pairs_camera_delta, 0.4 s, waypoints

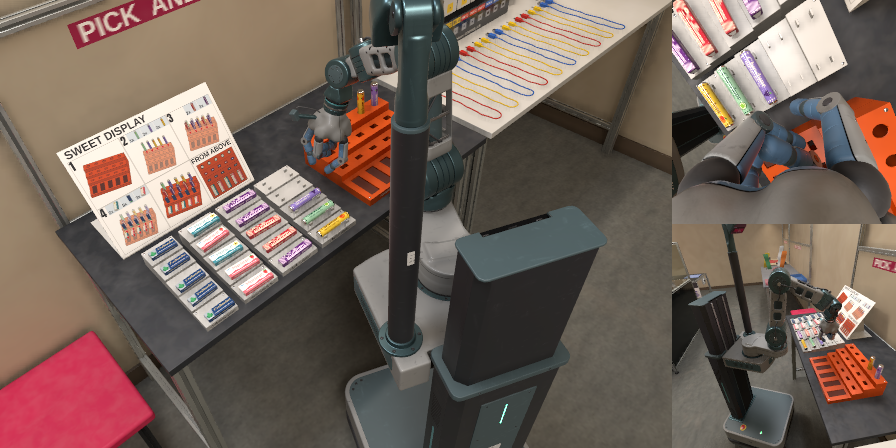R -40 -161 1442, -23 76 61, 51 -44 74, 0, tips 0 23 126, 24 0 158, 0 -18 94, -24 0 158. Base. Camera 1875, -6 -70 -71

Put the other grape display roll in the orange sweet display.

position x=-23 y=+36 z=-20 rotation rx=-13.5 ry=+6.6 rz=+8.1 grip=+1 thumb thumb_x=+0 thumb_y=+6 thumb_z=-7 index index_x=+0 index_y=+0 index_z=+0 middle middle_x=+0 middle_y=-5 middle_z=+1 ring ring_x=+0 ring_y=+0 ring_z=+0 | base forward=+0 left=+0 turn_left=+0.0
